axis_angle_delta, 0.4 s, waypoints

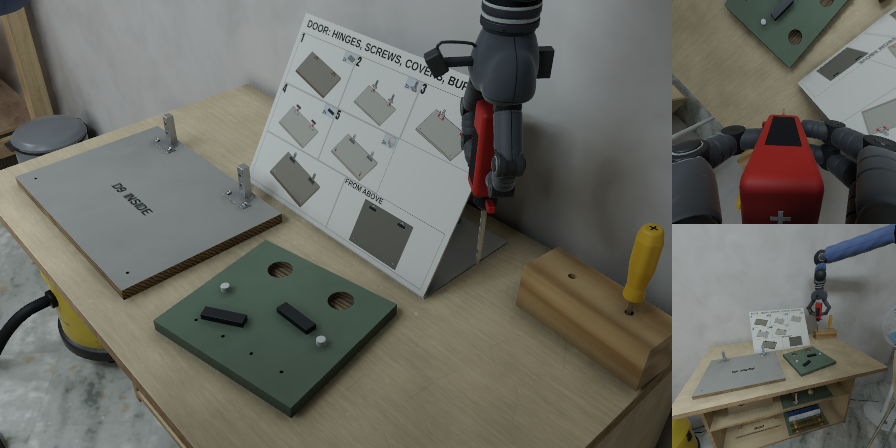R 644 -520 225, -2 -1 -100, 94 34 -2, 36, tips 0 -31 158, 15 27 160, -15 28 160. Base. Camera -70 -589 662, 76 28 -59, 33 -94 -1

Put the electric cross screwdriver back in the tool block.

position: 1.3 -5.7 0.6; rotation: -0.01 -0.01 -1.00 26.0; gripper: 2.1; thumb: 0.0 1.6 -0.8; index: 0.0 -1.4 -0.7; middle: 0.0 -1.3 -0.5
base: 0.0 0.0 0.0
